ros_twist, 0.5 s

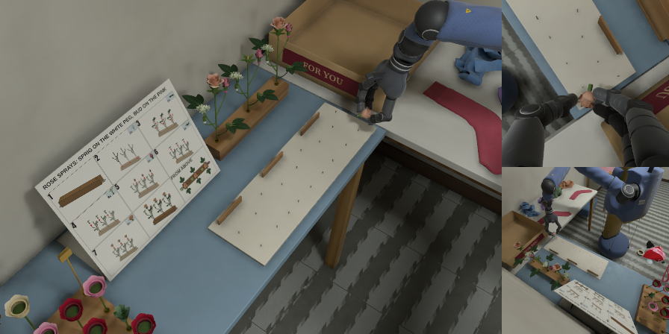R 44 -945 80, 25 -10 -96, -7 -99 8, 25, tips 0 -25 177, 15 22 178, -15 25 178. Base. Camera 730 -60 1183, -22 -58 -78, -94 35 0

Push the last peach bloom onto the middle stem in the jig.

twist: {linear: {x: 0.022, y: -0.015, z: 0.027}, angular: {x: 0.03, y: 0.15, z: 0.22}}
gripper: {position: 0.011}
thumb: {thumb_x: 0.000, thumb_y: 0.000, thumb_z: 0.000}
index: {index_x: 0.000, index_y: 0.000, index_z: 0.000}
middle: {middle_x: 0.000, middle_y: 0.000, middle_z: 0.000}
cmd_vel: {linear: {x: 0.000, y: 0.000}, angular: {z: 0.000}}
